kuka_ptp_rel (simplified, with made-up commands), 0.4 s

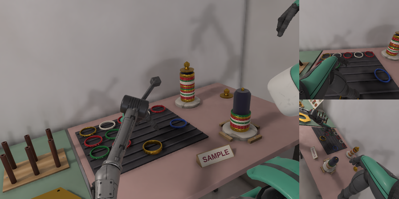R joints 159 51 -65 92 -67 111 -154, 420 -198 365, 0 -1 -100, 87 50 -1, 96, tips 15 -12 123, 21 106 124, 4 106 125, -13 107 122, -28 104 102. L joints 131 78 -90 113 80 -54 70, 634 250 98, 23 -53 -82, -95 -31 -7, 86, tips 15 4 124, 24 -97 126, 7 -97 125, -10 -40 66, -21 -39 59. Torso joints 56. Base. Camera -43 504 507, 84 -35 -41, -41 -91 -9

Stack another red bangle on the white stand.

L: PTP_REL {A1 -4.47, A2 2.78, A3 -0.30, A4 -6.45, A5 -2.63, A6 3.61, A7 -1.99}
L: GRIP(85.5)
